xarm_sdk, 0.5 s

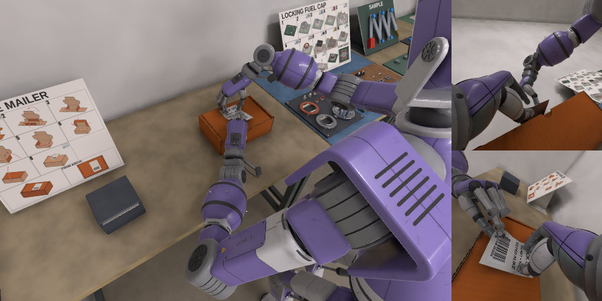R 594 6 914, 0 1 -100, 29 96 1, 35, tips 15 22 125, 21 71 126, 4 71 125, -12 72 121. L 516 28 928, 74 -59 -33, -26 20 -94, 5, tips 15 -32 124, 16 -59 125, 6 -45 66, -10 -41 60. Base. Camera 37 446 1520, 51 -38 -77, -57 -82 3
right.set_servo_cartesian([594.1, 5.8, 913.7, 179.3, -0.1, 163.2])
right.set_gripper_position(308)
right.move_thumb(14.9, 21.6, 124.6)
right.move_index(21.0, 71.3, 125.6)
right.move_middle(3.9, 71.4, 124.9)
right.move_ring(-12.2, 72.1, 121.4)
left.set_servo_cartesian([515.7, 27.7, 928.3, -109.4, -0.3, -128.3])
left.set_gripper_position(45)
left.move_thumb(14.8, -32.1, 124.4)
left.move_index(15.6, -59.2, 125.4)
left.move_middle(6.3, -45.2, 66.0)
left.move_ring(-10.3, -41.5, 59.9)
base.move(0.0, 0.0, 0.0)

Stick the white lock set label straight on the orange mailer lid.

right.set_servo_cartesian([593.9, 4.7, 902.3, 178.8, -0.3, 163.2])
right.set_gripper_position(284)
right.move_thumb(15.0, 24.6, 124.6)
right.move_index(21.7, 71.4, 125.6)
right.move_middle(3.8, 71.7, 125.2)
left.set_servo_cartesian([516.7, 27.6, 929.4, -109.4, -0.4, -128.3])
left.set_gripper_position(190)
left.move_thumb(16.0, -19.7, 123.1)
left.move_index(14.7, -67.1, 125.3)
left.move_middle(6.4, -44.1, 73.3)
left.move_ring(-10.3, -40.6, 64.7)
